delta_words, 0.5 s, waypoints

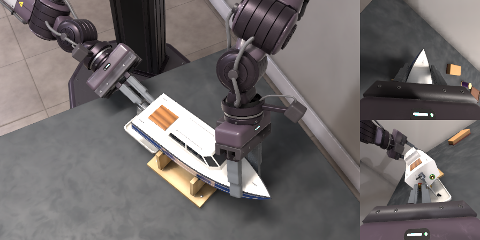R -58 713 492, 72 26 -64, -67 50 -55, 8. L 123 682 307, 10 82 -56, -60 -40 -69, 56. Camera 781, 1 85 53, 100 -1 0

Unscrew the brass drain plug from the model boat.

R left 2 tipnear 21 ccw 8 tipleft 19 open 15 L right 0 cw 1 close 7
